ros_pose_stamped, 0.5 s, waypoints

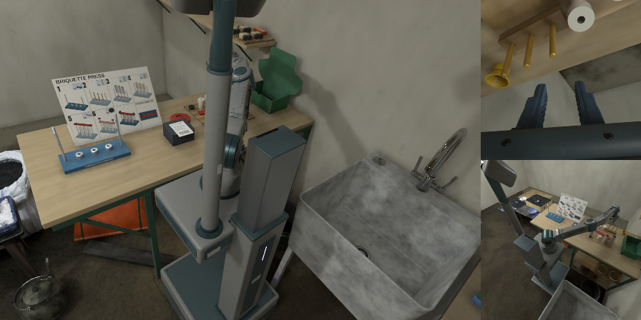R 735 -442 183, 43 -19 -88, 39 92 0, 32. Base. Camera -500 478 866, 54 -54 -65, -63 -77 11
pose: {position: {x: 0.7354, y: -0.4423, z: 0.1832}, orientation: {x: 0.194, y: 0.951, z: -0.051, w: 0.236}}
gripper: {position: 0.0323}
base: {forward: 0.0000, left: 0.0000, turn_left: 0.000}

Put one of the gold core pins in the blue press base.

pose: {position: {x: 0.7353, y: -0.4524, z: 0.1116}, orientation: {x: 0.198, y: 0.949, z: -0.049, w: 0.239}}
